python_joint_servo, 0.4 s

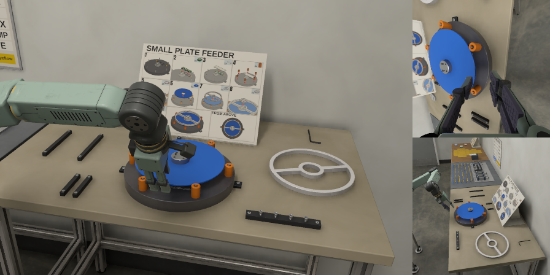R joints -24 108 76 114 97 96 -1, 679 -251 111, 49 1 -87, -87 0 -49, 36. Torso joints 603. Base. Camera -36 -461 589, 88 14 -45, 18 -98 4
arm.servo_j([-0.418, 1.888, 1.323, 1.995, 1.688, 1.682, -0.019])
arm.gripper.move(0.036)
torso.move(0.603)
base.move(0.000, 0.000, 0.000)

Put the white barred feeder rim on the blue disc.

arm.servo_j([-0.332, 1.850, 1.280, 1.630, 1.333, 1.821, 0.204])
arm.gripper.move(0.038)
